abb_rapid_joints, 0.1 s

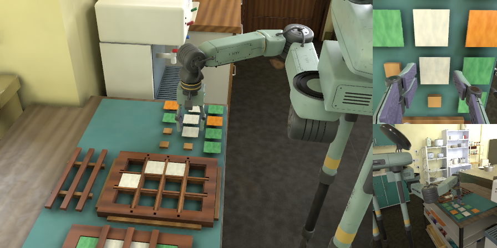R joints 90 97 -84 127 -81 91 -57, 567 -168 813, 0 0 -100, -100 -7 0, 60. Torso joints 582. Base. Camera 401 808 1557, 15 -79 -60, -98 -19 0
MoveAbsJ [90.2,97.2,-83.8,126.9,-80.5,90.8,-57.0], vmax, fine, tool0;
g_MoveTo 59.7;
Set_torso [582.4];
Set_base [0.0,0.0,0.0];

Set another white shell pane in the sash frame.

MoveAbsJ [90.2,96.7,-84.7,126.9,-81.5,90.3,-57.0], vmax, fine, tool0;
Set_base [0.1,-0.1,0.0];
